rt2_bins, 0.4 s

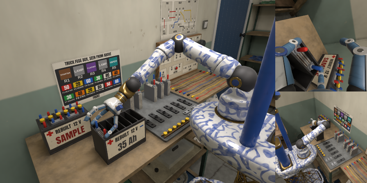R 411 521 201, -3 87 -50, 82 31 48, 119, tips 0 -66 146, 55 32 146, -64 37 146. Base. Camera -193 747 666, 71 -55 -45, -63 -78 -4

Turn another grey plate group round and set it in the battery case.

0 129 129 128 128 128 128 50 128 128 128 128 128 128 133 126 128 128 128 128
